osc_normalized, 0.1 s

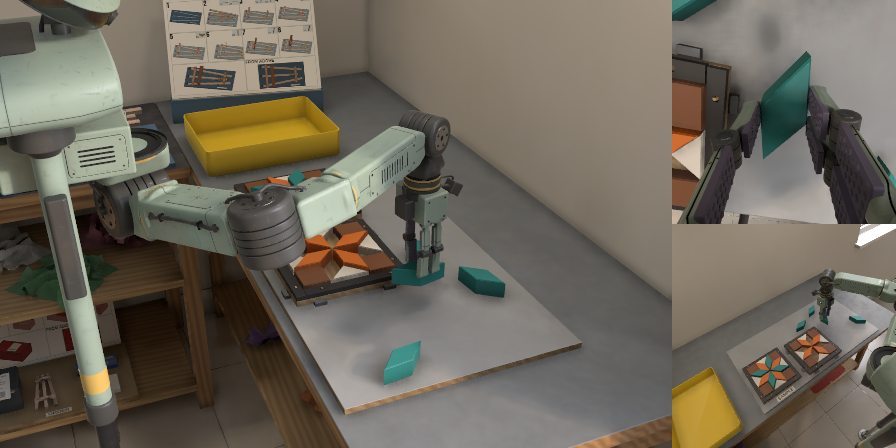R 692 -163 100, 1 0 -100, 21 -98 1, 37. Base. Camera 108 -1287 886, 31 81 -49, 93 -36 -1

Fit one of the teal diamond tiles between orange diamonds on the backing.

[-0.082, 0.107, 0.023, -0.002, -0.006, -0.024, 0.55, 0.000, 0.000, 0.000]
